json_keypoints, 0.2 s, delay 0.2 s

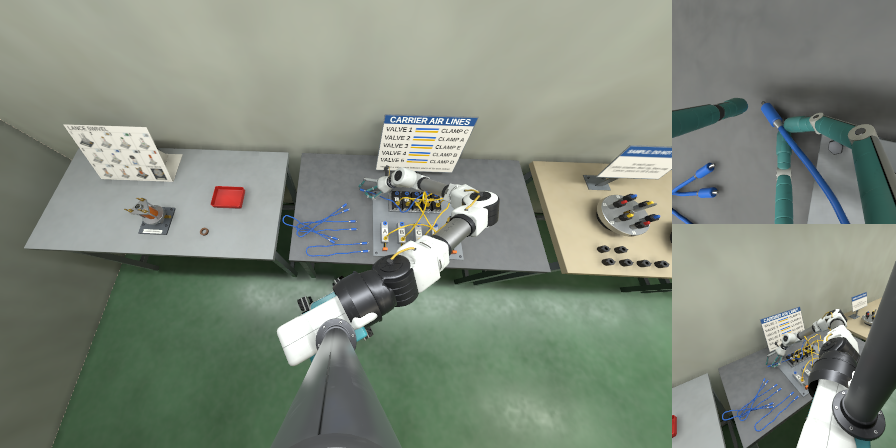R 500 -473 19, 42 30 -85, -71 -48 -52, 28, tips 0 -47 199, 6 3 200, -6 3 200. Base. Head -28 69. Camera 24 -39 1139, 32 -16 -93, -46 -89 -1
{"arm": {"points": [449.2, -508.8, 121.5, 516.9, -461.2, 31.3, 483.1, -484.2, 6.5], "thumb": [0.0, -47.4, 199.2], "index": [6.0, 3.4, 199.6], "middle": [-5.8, 3.4, 199.8]}, "base": [0.0, 0.0, 0.000], "head": [-0.482, 1.200]}

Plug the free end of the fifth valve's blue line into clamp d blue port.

{"arm": {"points": [428.0, -524.1, 104.9, 511.7, -467.2, 36.3, 484.1, -486.0, 3.1], "index": [5.4, 3.2, 199.4], "middle": [-5.4, 3.3, 199.7]}, "base": [0.0, 0.2, 0.000]}
